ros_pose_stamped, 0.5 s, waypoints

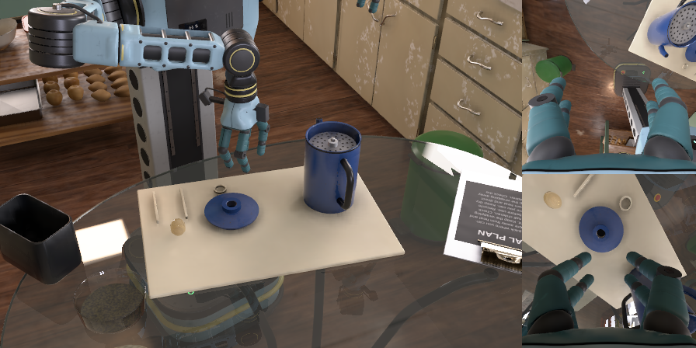R 440 -112 916, 3 2 -100, -48 88 0, 46, tips 19 -31 131, 19 31 132, -19 31 131, -19 -31 131. L 392 291 1133, 0 0 -100, 0 -100 0, 112, tips 19 66 131, 19 -66 131, -19 -66 131, -19 66 131. Camera 1269 -639 1614, -66 45 -60, 57 82 0
right_pose: {position: {x: 0.4396, y: -0.1117, z: 0.9156}, orientation: {x: -0.248, y: 0.969, z: 0.005, w: 0.017}}
right_gripper: {position: 0.0463}
right_thumb: {thumb_x: 0.0186, thumb_y: -0.0312, thumb_z: 0.1313}
right_index: {index_x: 0.0186, index_y: 0.0313, index_z: 0.1315}
right_middle: {middle_x: -0.0186, middle_y: 0.0310, middle_z: 0.1313}
right_ring: {ring_x: -0.0186, ring_y: -0.0311, ring_z: 0.1314}
left_pose: {position: {x: 0.3923, y: 0.2915, z: 1.1332}, orientation: {x: 1.000, y: 0.001, z: -0.001, w: 0.001}}
left_gripper: {position: 0.1117}
left_thumb: {thumb_x: 0.0186, thumb_y: 0.0661, thumb_z: 0.1310}
left_index: {index_x: 0.0186, index_y: -0.0661, index_z: 0.1310}
left_middle: {middle_x: -0.0186, middle_y: -0.0661, middle_z: 0.1310}
left_ring: {ring_x: -0.0186, ring_y: 0.0661, ring_z: 0.1310}

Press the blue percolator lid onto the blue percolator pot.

right_pose: {position: {x: 0.4250, y: -0.1418, z: 0.8289}, orientation: {x: -0.247, y: 0.969, z: 0.001, w: -0.001}}
right_gripper: {position: 0.0466}
right_thumb: {thumb_x: 0.0185, thumb_y: -0.0313, thumb_z: 0.1312}
right_index: {index_x: 0.0186, index_y: 0.0315, index_z: 0.1315}
right_middle: {middle_x: -0.0186, middle_y: 0.0310, middle_z: 0.1311}
right_ring: {ring_x: -0.0186, ring_y: -0.0312, ring_z: 0.1313}
left_pose: {position: {x: 0.3925, y: 0.2912, z: 1.1332}, orientation: {x: 1.000, y: 0.001, z: -0.001, w: 0.000}}
